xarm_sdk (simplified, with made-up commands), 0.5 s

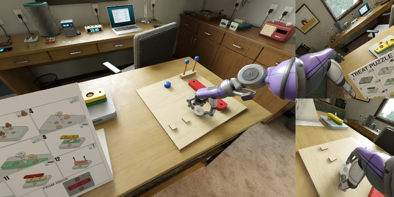R 371 -381 22, -12 21 -97, 87 49 0, 24, tips 16 19 107, 17 73 108, 6 45 65, -10 42 57. L 453 398 348, 0 0 -100, -100 0 0, 96, tips 15 12 123, 21 -106 124, 4 -106 125, -13 -107 122. Base. Head -27 45. Camera 179 -37 440, 62 -32 -71, -46 -89 0
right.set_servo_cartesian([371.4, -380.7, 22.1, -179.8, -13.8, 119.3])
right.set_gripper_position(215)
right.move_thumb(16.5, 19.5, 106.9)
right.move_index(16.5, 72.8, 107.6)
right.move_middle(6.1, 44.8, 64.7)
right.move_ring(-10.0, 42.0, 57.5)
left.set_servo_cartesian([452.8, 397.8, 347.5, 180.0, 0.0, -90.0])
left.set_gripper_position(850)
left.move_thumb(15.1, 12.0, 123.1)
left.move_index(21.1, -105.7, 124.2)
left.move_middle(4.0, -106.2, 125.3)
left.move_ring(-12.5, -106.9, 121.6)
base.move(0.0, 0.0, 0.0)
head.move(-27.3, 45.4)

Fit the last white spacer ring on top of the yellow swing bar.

right.set_servo_cartesian([388.3, -352.0, 61.6, -179.7, -13.9, 120.8])
right.set_gripper_position(182)
right.move_thumb(16.5, 22.0, 105.9)
right.move_index(16.6, 69.8, 106.7)
right.move_middle(6.1, 44.1, 67.2)
right.move_ring(-10.0, 41.7, 58.7)
